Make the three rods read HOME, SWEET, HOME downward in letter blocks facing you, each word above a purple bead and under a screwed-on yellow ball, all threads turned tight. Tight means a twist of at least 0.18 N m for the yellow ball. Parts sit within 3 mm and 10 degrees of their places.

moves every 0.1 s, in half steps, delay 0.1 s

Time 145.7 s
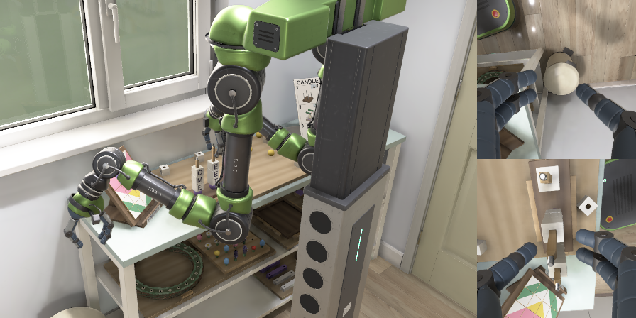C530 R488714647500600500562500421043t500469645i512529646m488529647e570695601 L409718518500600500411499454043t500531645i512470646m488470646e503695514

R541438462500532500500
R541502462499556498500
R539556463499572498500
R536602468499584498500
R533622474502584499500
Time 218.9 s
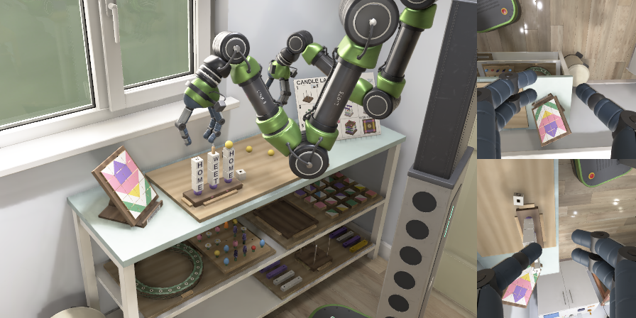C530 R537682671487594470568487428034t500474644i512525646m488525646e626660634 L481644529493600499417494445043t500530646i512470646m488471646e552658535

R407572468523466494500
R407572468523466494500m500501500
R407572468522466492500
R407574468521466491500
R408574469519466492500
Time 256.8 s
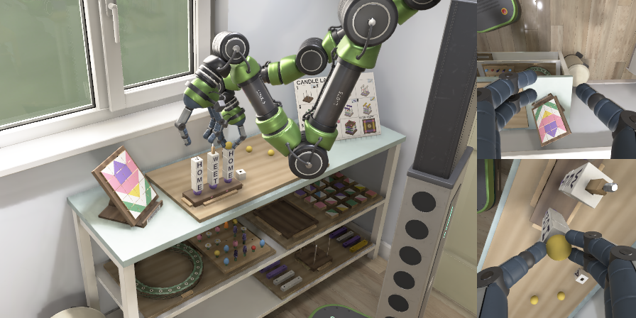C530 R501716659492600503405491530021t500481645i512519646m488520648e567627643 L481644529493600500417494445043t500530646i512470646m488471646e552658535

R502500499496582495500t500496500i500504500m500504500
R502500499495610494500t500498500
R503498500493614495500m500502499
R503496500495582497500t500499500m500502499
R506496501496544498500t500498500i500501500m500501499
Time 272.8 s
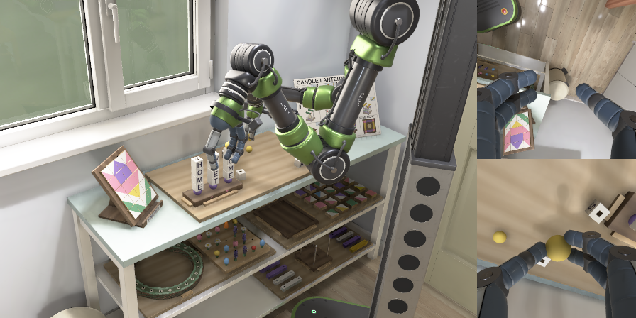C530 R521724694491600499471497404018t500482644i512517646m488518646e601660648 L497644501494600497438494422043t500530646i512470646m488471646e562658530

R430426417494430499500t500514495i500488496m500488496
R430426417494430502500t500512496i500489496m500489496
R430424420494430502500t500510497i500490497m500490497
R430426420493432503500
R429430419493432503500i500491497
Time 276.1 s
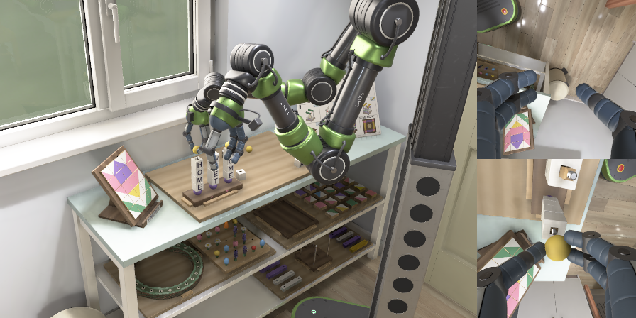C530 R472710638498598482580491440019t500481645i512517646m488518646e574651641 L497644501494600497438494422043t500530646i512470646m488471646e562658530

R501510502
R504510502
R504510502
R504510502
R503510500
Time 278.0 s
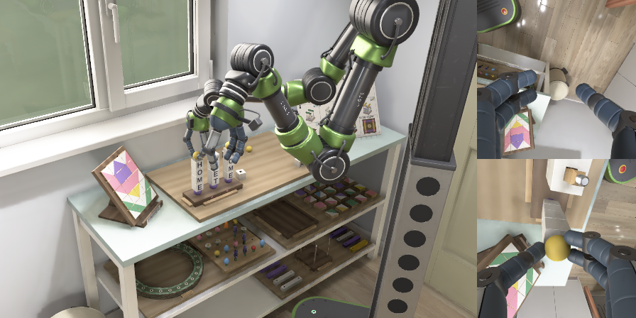C530 R472716638499598482580490441020t500480645i512517646m488519646e573651641 L497644501494600497438494422043t500530646i512470646m488471646e562658530

R496496495514466486500t500496500i500504500m500504500
R498496494517440486500m500504500
R499498496514422491500t500498500i500503500
R502498499507420497500i500501500
R501498502503442500500i500502500
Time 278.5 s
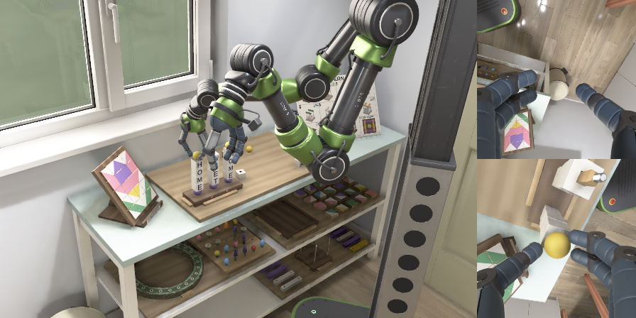C530 R471715637511599494593487465030t500476645i512522646m488523646e568648639 L497644501494600497438494422043t500530646i512470646m488471646e562658530

Rt500499500i500502500m500501500
hold
Rt500499501i500502501
hold
R503498500t500503500i500497500m500497500
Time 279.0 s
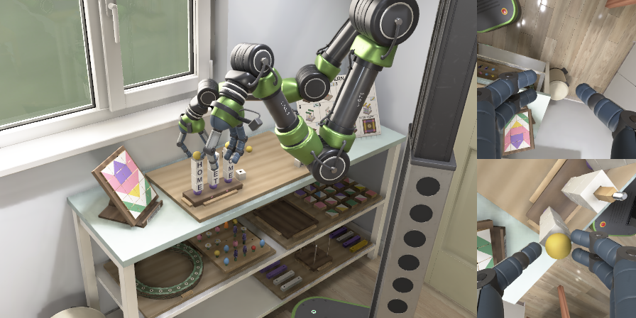C530 R471715637512599499599488490032t500475645i512524646m488524646e568648640 L497644501494600497438494422043t500530646i512470646m488471646e562658530

R503498500500504500500t500505500i500495500m500496501
R504498502500510500500t500505500i500495500
R504498502500526500500t500505500i500495500m500496500
R504498505500548500500t500503499i500497499
R505498503500586500500t500512496i500490497m500490497
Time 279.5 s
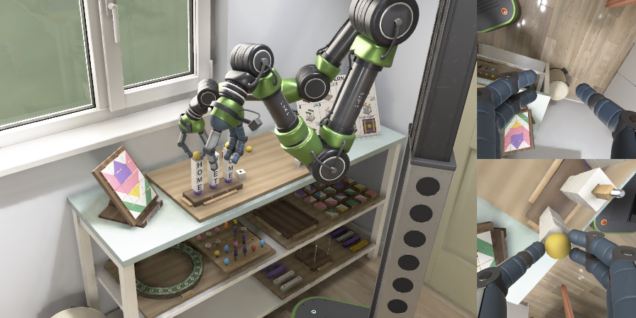C530 R472715637512599498598488484024t500479646i512520647m488521647e568648640 L497644501494600497438494422043t500530646i512470646m488471646e562658530

R507498505500618500500t500516493i500487495m500488495
R505498503500640500500t500510497i500493498m500493498
R505498503500648500500t500510497m500494498
R505498503502650499500t500511496i500492498m500493498
R505498503502650499500t500513495i500490497m500491497
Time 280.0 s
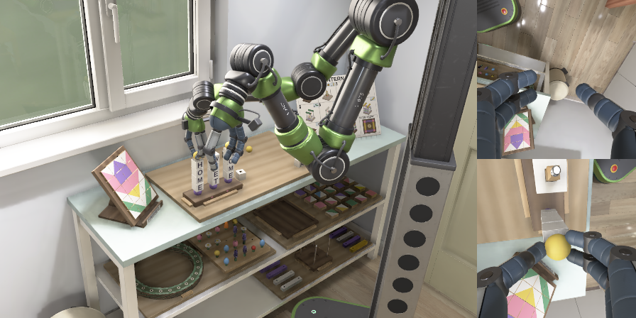C530 R472716637507599489554487417019t500482645i512518646m488518646e563645637 L497644501494600497438494422043t500530646i512470646m488471646e562658530

R507498502502648499500t500514494i500489496m500490496
R507496502502648499500t500515494i500488496m500489496
R507496499502648499500
R506496498502650499500m500489496
R506496498502650499500
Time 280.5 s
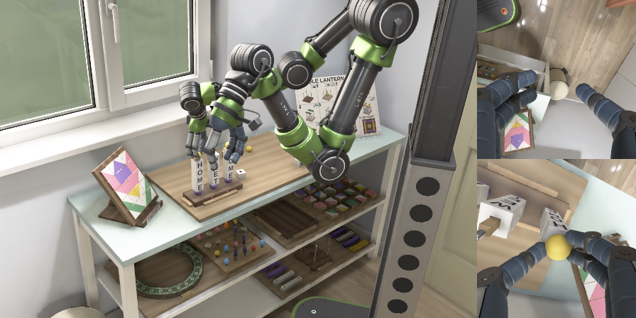C530 R473716638494599489450487414018t500482644i512518646m488517646e551635636 L497644501493600497438494422043t500530646i512470646m488471646e562658530

R506496498502650499500
R505496496499650498500
R503496497499650498500
R503496497499650498500
R500496497500648500500
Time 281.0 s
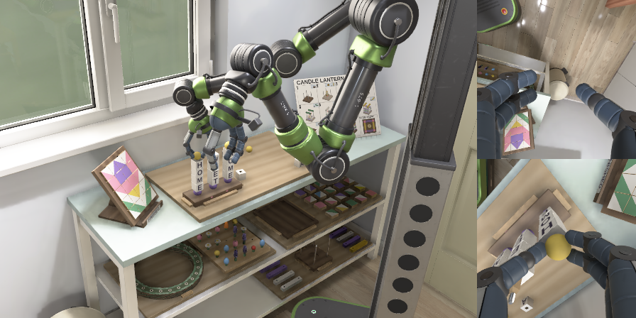C530 R473716637488599501401488507018t500482644i512518646m488517646e544628640 L497644501494600497438494422043t500530646i512470646m488471646e562658530

R500498497500650500500
R500498497500650500500
R499498498498650501500
R499496498498648501500
R500498500498648501500
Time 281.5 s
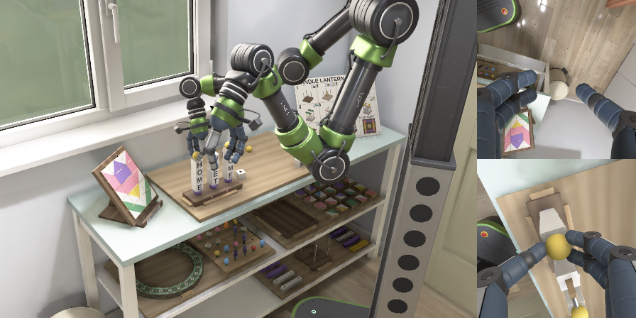C530 R472716637495599512463487592018t500482644i512518646m488517646e553637644 L497644501494600497438494422043t500530646i512470646m488471646e562658530

R498498501497650500500
R500498503498650501500
R500498503500648500500
R503498503500646500500
R501498504501640502500
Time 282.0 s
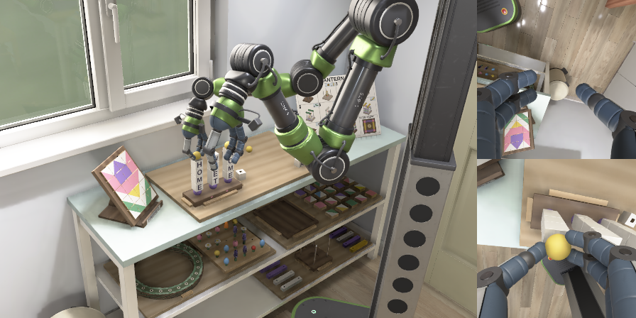C530 R472716637509599509566487574018t500482644i512518646m488517646e564646643 L497644501494600497438494422043t500530646i512470646m488471646e562658530

R500498503500600503500
R501498502500554503500
hold
hold
hold
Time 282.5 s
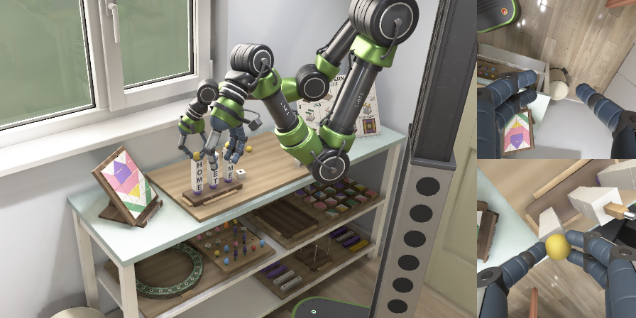C530 R471716637512599502598488518018t500482644i512518646m488517646e568648641 L497644501494600497438494422043t500530646i512470646m488471646e562658530

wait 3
R503496500
hold
hold
R503496500500496500500t500508497i500493498m500494498
R503496500498490501500t500501500i500499500m500499500
R503496500498472501500t500499500i500501500m500501500
R504496499498452501500t500498500i500503500m500503500
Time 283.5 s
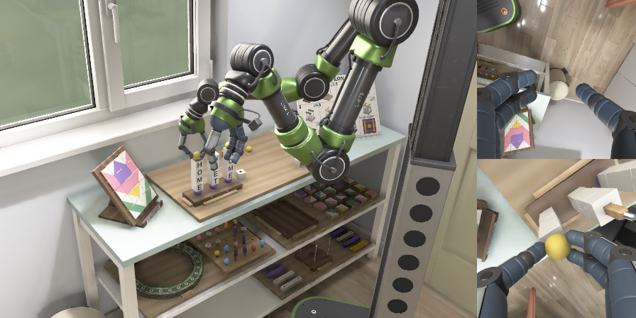C530 R472716637512599502597488521020t500481645i512518647m488518646e568648641 L497644501494600497438494422043t500530646i512470646m488471646e562658530

R504498499500416500500t500497500i500504500m500504500
R506498498500384500500t500497500m500504500
R506500498500360500500
R506498498498352501500t500498500i500502500m500502500
R504498499498350501500t500498500i500502500m500502500
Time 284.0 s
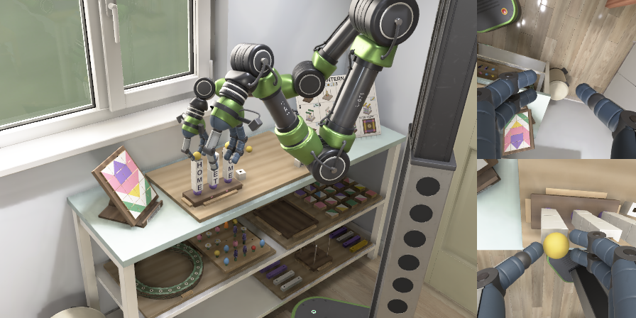C530 R472715637508599510558487581028t500477645i512522647m488522646e565646643 L497644501493600497438494422043t500530646i512470646m488471646e562658530

R506498498498350501500t500498500
R506498501498350501500
R507498502497350500500i500501500
R507496502499352498500t500499500m500501500
R507496502499352498500
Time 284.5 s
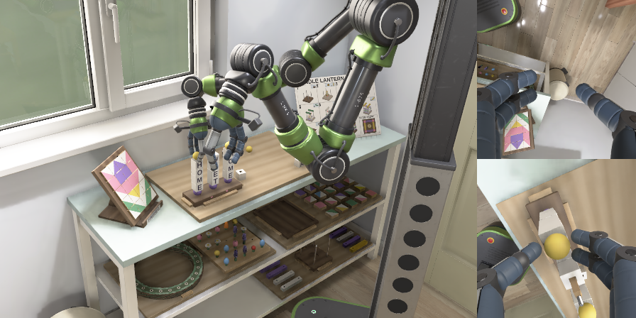C530 R473716637494599511453487587032t500475645i512524647m488524646e553638644 L497644501494600497438494422043t500530646i512470646m488471646e562658530

R507496502500352500500
R505498503500350500500
R505498503500350500500
R504496505500350500500
R505496506502352499500
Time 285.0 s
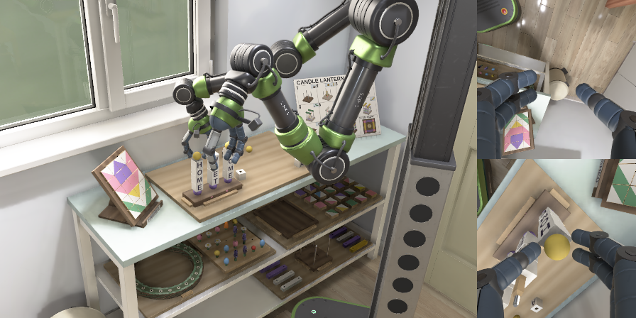C530 R473716637487599499401487496034t500474645i512525647m488525646e544628640 L497644501494600497438494422043t500530646i512470646m488471646e562658530

R504498505502352499500
R501498504502352499500
R501498504500350500500
R500498503500350500500
R500498503501350502500
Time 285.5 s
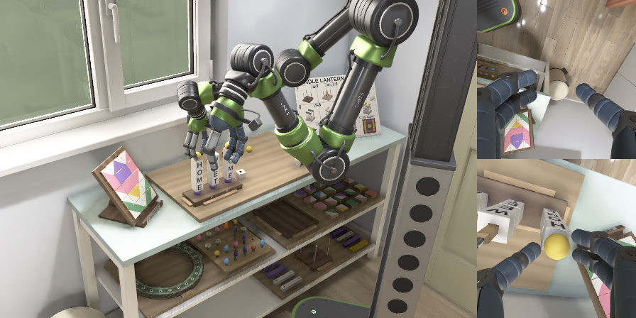C530 R472715638495599488459487410034t500474645i512525647m488525646e550634636 L497644501494600497438494422043t500530646i512470646m488471646e562658530

R500498500501350502500
R501498502501350502500
R500498500501352502500
R500498500500352503500
R499498498498354501500
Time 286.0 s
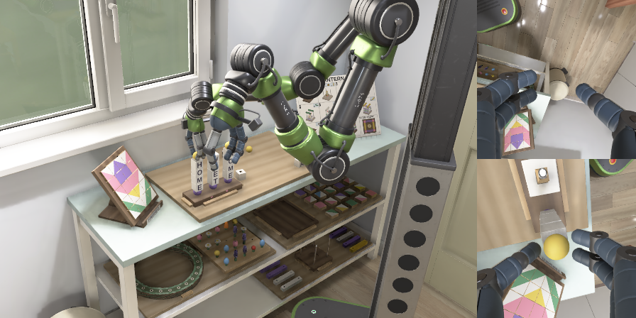C530 R472715637509599490563487424034t500474645i512525647m488525646e563645637 L497644501494600497438494422043t500530646i512470646m488471646e562658530

R500498500500360503500
R498498501500400503500
R501500502500446503500
hold
hold
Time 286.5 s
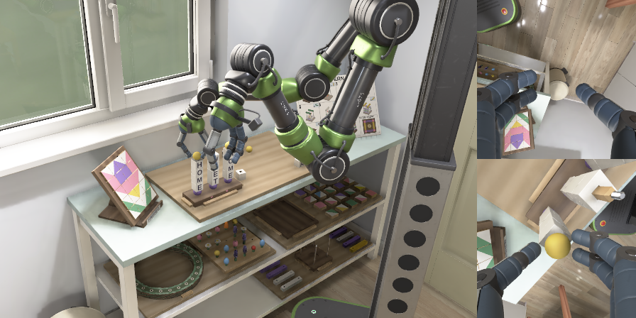C530 R471715637512599499599488490034t500474645i512525647m488525646e568648640 L497644501494600497438494422043t500530646i512470646m488471646e562658530

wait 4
R504500502
hold
hold
hold
R503498500500504500500t500503500i500496500m500498500
R500498500500510500500t500504500i500495500m500496500
R500498500500528500500t500504500i500495500
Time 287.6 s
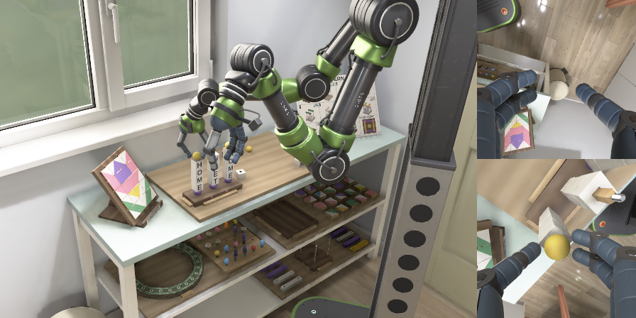C530 R472716637512599498599488490033t500474645i512524647m488525646e568648640 L497644501494600497438494422043t500530646i512470646m488471646e562658530

R501498502500548500500t500504501i500495500m500496501
R504498502500584500500t500504500m500496500
R505498503502616499500t500499500i500499500m500501500
R505498503503640500500t500506497i500495498m500497498
R505500503503648500500t500513495i500491496m500492497
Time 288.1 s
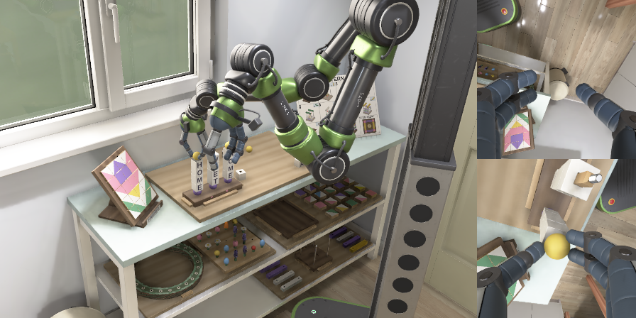C530 R472716637511599493585487448023t500479646i512519647m488519646e566647639 L497644501494600497438494422043t500530646i512470646m488471646e562658530

R505498503501650502500t500520491i500485494m500486495
R505498503501650502500t500524489i500481492m500482494
R507496502500650500500t500523489i500481492
R506496501502650499500t500523489i500480492m500482493
R506496498502650499500m500483493
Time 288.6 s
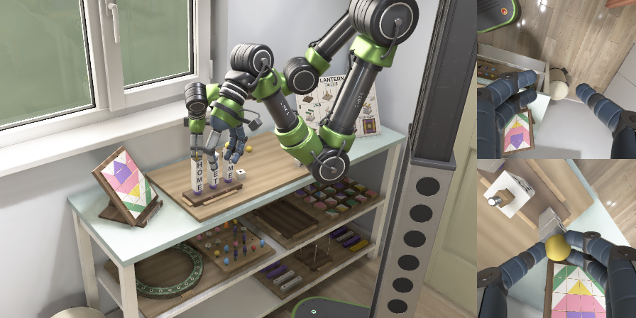C530 R472716638499599487492487401018t500482644i512516645m488517645e556640636 L497644501494600497438494422043t500530646i512470646m488471646e562658530

R506496498502650499500t500522490i500481493
R506496498500648500500i500482493m500484494
R506496498499648498500
R505496496499650498500
R503496495497650500500t500521491m500485494
